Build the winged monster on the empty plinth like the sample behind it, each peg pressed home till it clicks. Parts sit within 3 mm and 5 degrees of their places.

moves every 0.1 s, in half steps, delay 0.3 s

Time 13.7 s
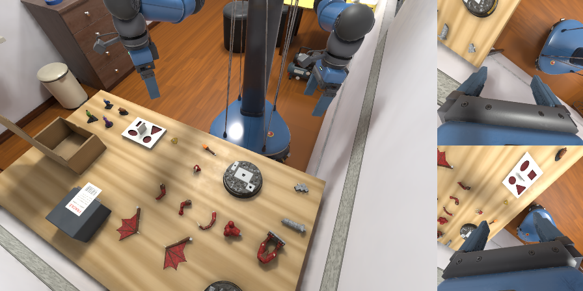C556 R442608379498600495456504590094e471576452 L567622371487599488503512599094e589585453

hold
B501500500
B504500500
B508500499
B513499498
B517499498
B520499498
B523499497
B526498497
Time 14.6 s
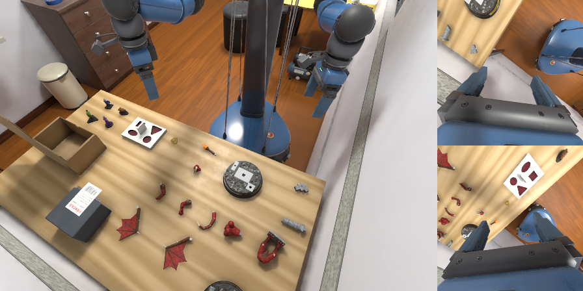C556 R442608377498600494456504590094e471576449 L566622368487598488503512599094e589585450

B529498497
B531499496
B533499496
B534498496
B535498496
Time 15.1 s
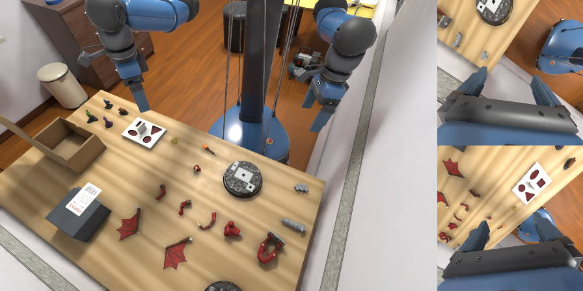C556 R437608365498600495457504590094e467576437 L561622355487599489504512599094e585585437

B536498496
B536498496
B535498496
B534498496
B533498496
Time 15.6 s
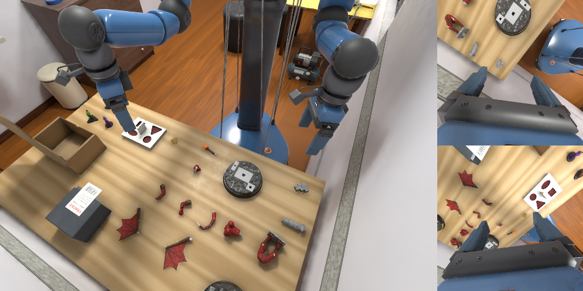C556 R430608348498600495458504591094e462576420 L555622335487599489506512599094e580585417

B531499496
B529499497
B526499497
B523498497
B519499498
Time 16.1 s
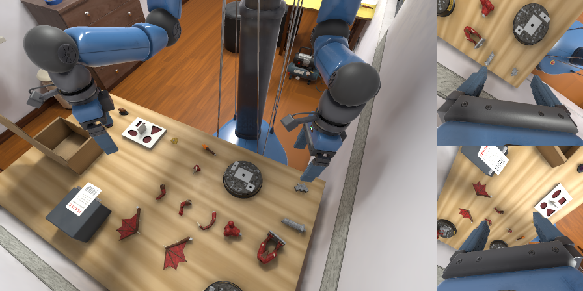C556 R424608331498600495460504591094e456576403 L548623317487599489507512599094e574585399

B516499498
B513500498
B509500499
R501498502 B504500500
hold
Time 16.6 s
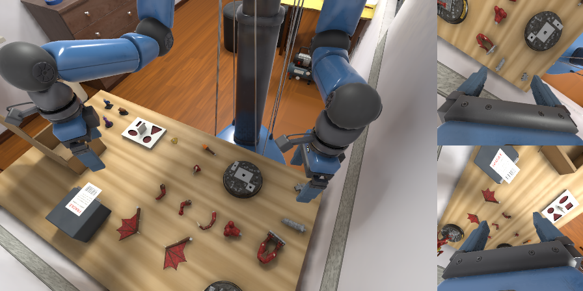C556 R419608320498600495461504592094e452576392 L543623305487599489508512599094e570585387

hold
hold
R500508500e500510500 L500508500e500510500
R499526498e500526500 L499526498e500526500
R500542497e500538500 L499542498e500538500
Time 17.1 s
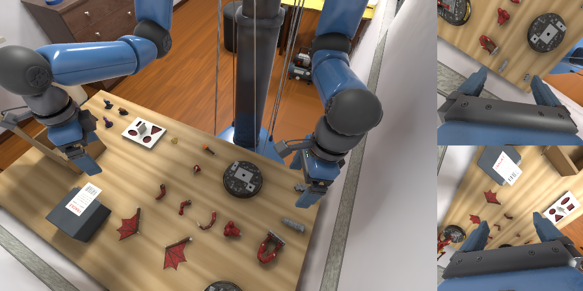C556 R419608319498600495461504592094e452576390 L542622303487599489508512599094e569585384

R500550500e501542502 L500550500e500542503
R501550502e503542503 L501550502e501542502
R500542503e501542502 L501542502e500540500
R501538502e500540500 L500538500e500540500
R500536500e499540498 L500534500e499540498
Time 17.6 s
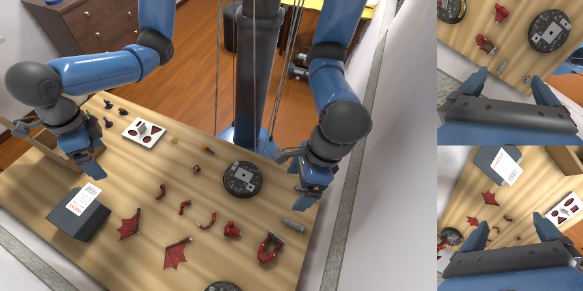C556 R418616318498600495461504592094e452584390 L542631303487599489508512599094e569592385

R500526500e499538496 L500526500e499540496
R500510500
hold
hold
hold
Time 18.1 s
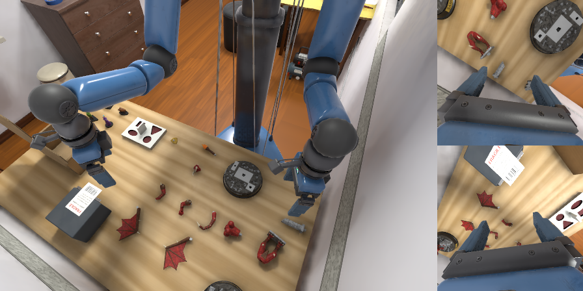C556 R419627319498600495461504592094e452595390 L542641303487599489508512599094e570603385

hold
L505510493501506492460
L509522485500514484460
L512532477498522476460
L517538470500526469460
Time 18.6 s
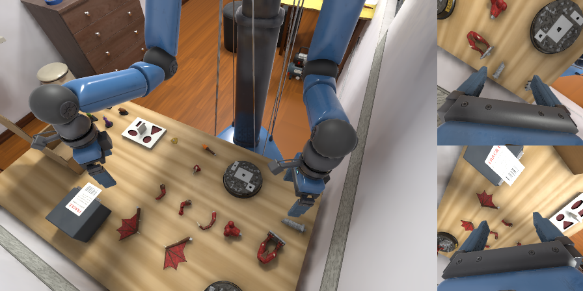C556 R419627319498600495461504592094e452595390 L542641303487599489508512599094e569604384

L519540469500528466460
L519542469499530464474
R500500500 L517538473497528468500
L513530479498522476500
L510524487499512486500
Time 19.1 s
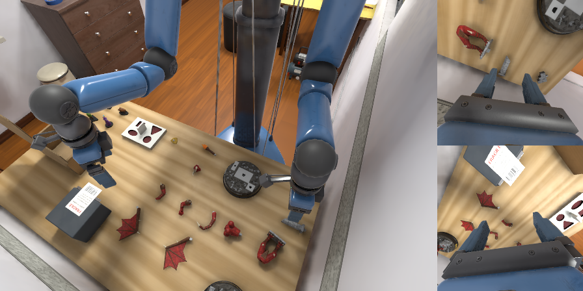C556 R419627319498600495461504592094e452595390 L546650297509599490531507595054e566602378

L508518491499504493500
L505512496
hold
hold
hold
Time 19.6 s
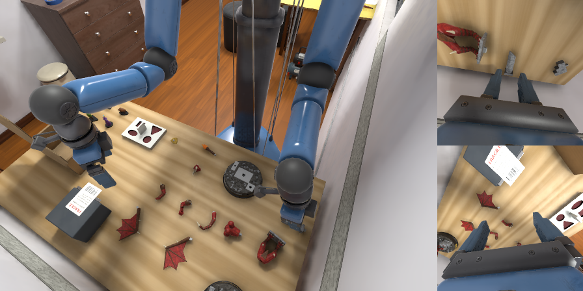C556 R419627319498600495461504592094e452595390 L549659291526596486547500588037e563600374

hold
L496498498498492504527
L489498493499482508500
L484496487499472511500
L479494484499462514500
L473494480496456517500
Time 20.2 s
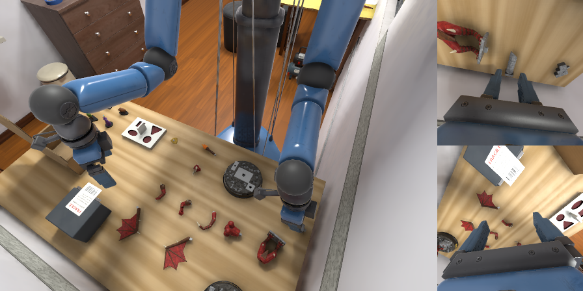C556 R419627319498600495461504592094e452595390 L549659291525596487543501590038e563600374

L471492477495452519500
L471492477497448521500
L470492476497448521500
L470492476497448521500
L470492476495448519500
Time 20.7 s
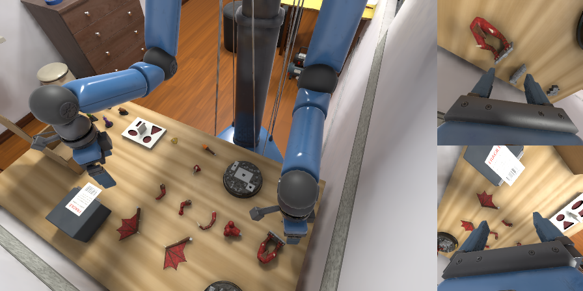C556 R418627319498600495461504592094e452595390 L542657286514599492504508600064e561597367

L468492474495448519500
L470492476497450521500
L472492476497452518500
L475496479497456515500
L479498481497464515500
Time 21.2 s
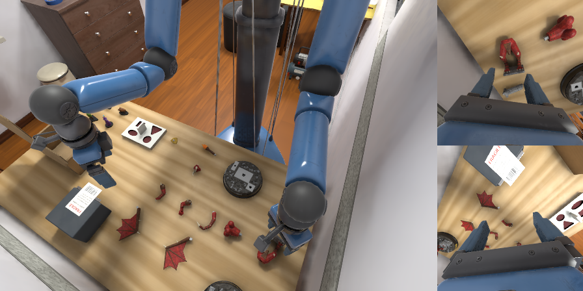C556 R419627319498600495461504592094e452595390 L534656279499600492454507589064e560593360

L482498484497472513500
L488506489498484507500
L491510492500494503500
L495506497
L499502498
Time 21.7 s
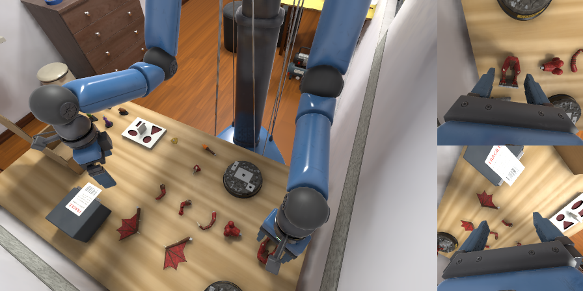C556 R419627319498600495461504592094e452595390 L528655273489599487426500568064e559591357

hold
hold
hold
L496518498
L492538496
L492542496
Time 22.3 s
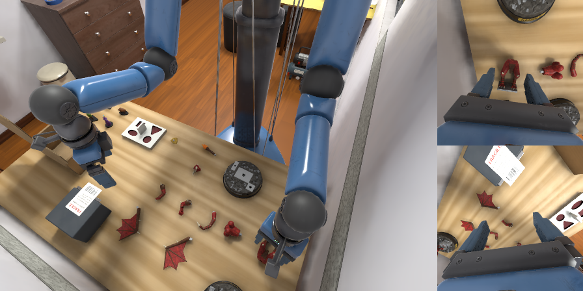C556 R419627319498600495461504592094e452595390 L527656272488598487426500567064e559590356

L495538497
L496528495
L497516497
L500508500
hold
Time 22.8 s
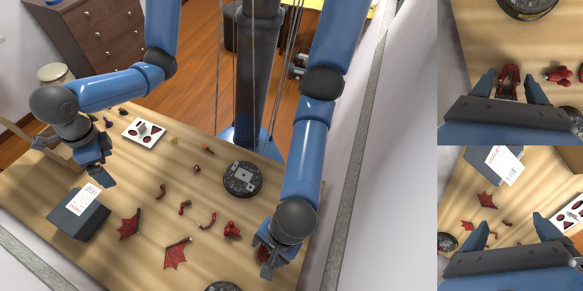C556 R418627319498600495461504592094e452595390 L525665272488599487426500567064e557588353

hold
L500498500500498500460
L500498500500498500460
L500498500500500500460
L500500500500500500460
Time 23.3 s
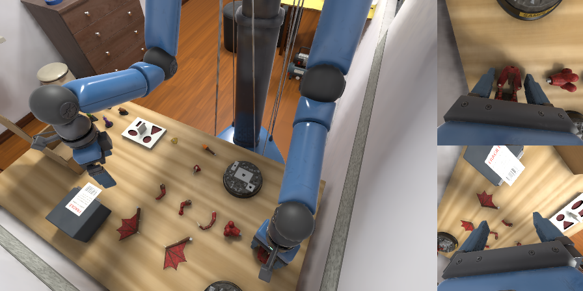C556 R419627319498600495461504592094e452595390 L525667271488598487425500566064e557587351

L500500500500500500460
L501500502500500500490
L501500502500500500490
L500500500500500500490
hold
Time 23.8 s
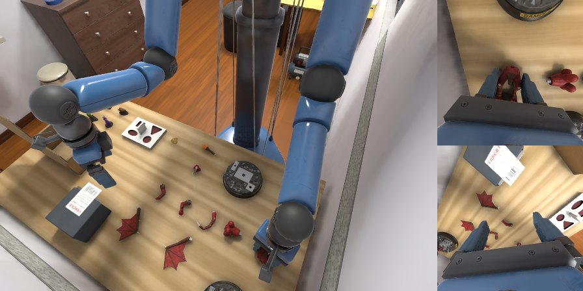C556 R419627319498600495461504592094e452595390 L525667271488598487425500566048e557587351

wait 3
L501486504516500494500
L502474509525502490500
L499472506505508493500
L498480504479518497500
L502480506467530491500
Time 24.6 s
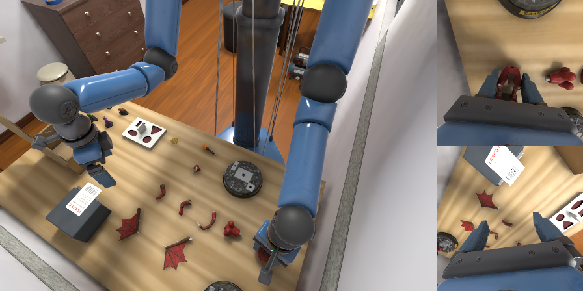C556 R419627319498600495461504592094e452595390 L525664272492600497425496567048e555583346

L502478509464538485500
L500480510467544478500
L500480510471546475500
L499482511474544472500
L500482513477544469500
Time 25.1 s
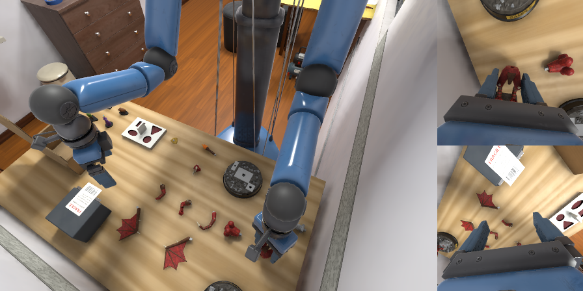C556 R419627319498600495461504592094e452595390 L525659273497597475445520581048e557593360

L500482516479544465500
L500482516481542464500
L498482517483542464500
L498482517483542464500
L500484516484540462500
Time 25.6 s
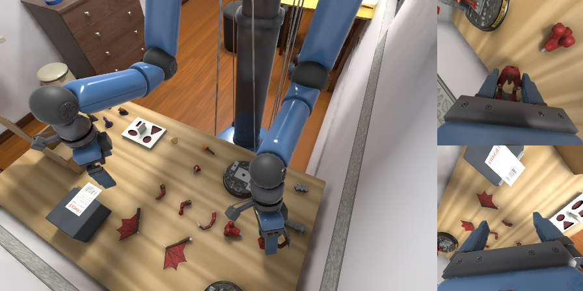C556 R418627319498600495461504592094e452595390 L525654277509587452493548587048e559599374

L498484517487540459500
L500484518488538458500
L500482518487538459500
L498484520487538456500
L497484518489536455500
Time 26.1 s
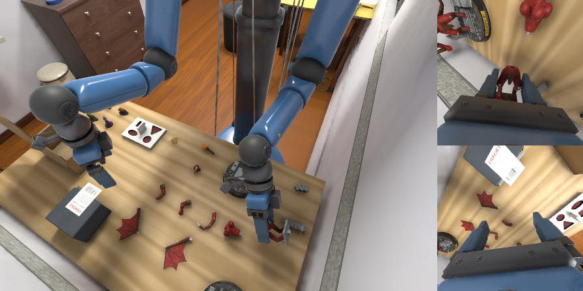C556 R419627319498600495461504592094e452595390 L525649282517573434549552570048e561603386

L497484518489534455500
L497484518490534454500
L497484518490534454500
L498484520492532452500
L498486520490530451500
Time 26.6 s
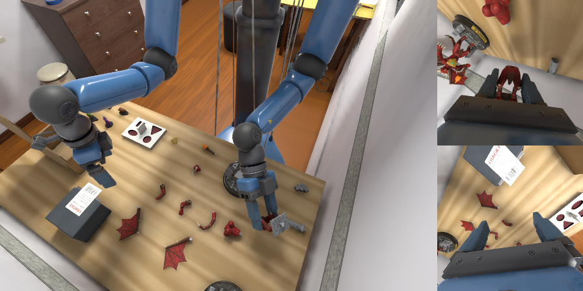C556 R419627319498600495461504592094e452595390 L524645287520559421584531544048e565605392

L495486519490530451500
L497488521490530451500
L494486521490528451500
L495488522492526450500
L494490521491526448500
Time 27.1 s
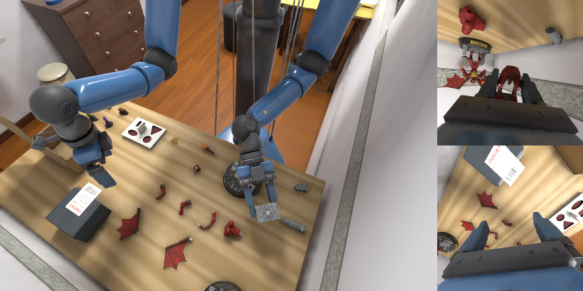C556 R419627319498600495461504592094e452595390 L523641292518542411598490515048e569606399

L497492521491526448500
L495492522489524449500
L495494522489522449500
L494494524489522446500
L494494524489522446500
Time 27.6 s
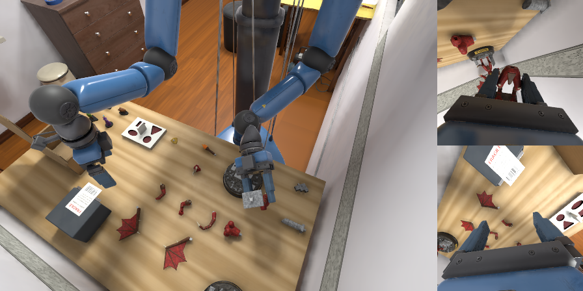C556 R419627319498600495461504592094e452595390 L522638299511525404580440493048e576606405

L494496521488520448500
L494498524487520446500
L494498524487520446500
L494500524487518446500
L494500524487516446500
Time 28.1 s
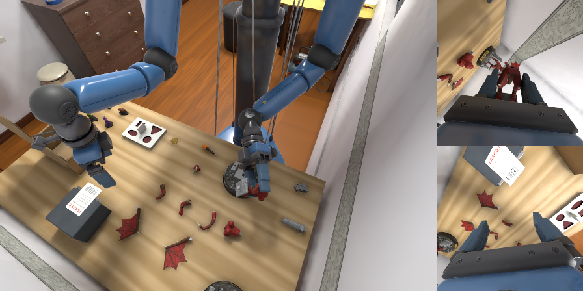C556 R419627319498600495461504592094e452595390 L520637304502513401542410489048e580606408

L494500524487516446500
L494502524485516447500
L492502525482516447500
L492502525482516447500
L494502524482514447500
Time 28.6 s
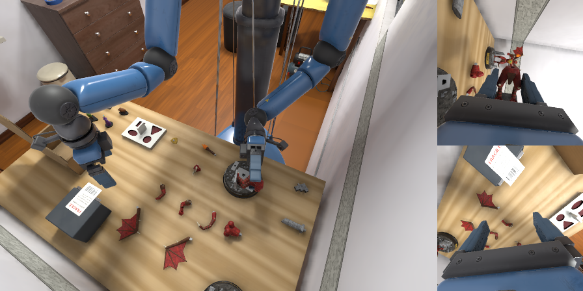C556 R419627319498600495461504592094e452595390 L518637311487502401485401500048e586605412

L494504524481514446500
L492504525481512446500
L492504525479512447500
L494506524478512448500
L494506524478512448500
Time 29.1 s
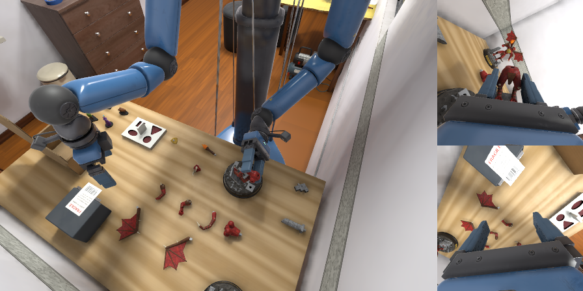C556 R419627319498600495461504592094e452595390 L516639317474495404443420519048e589604414

L492506525478512448500
L492506525476512449500
L494508524476510452500
L495508519478508458500
L496510517482508466500
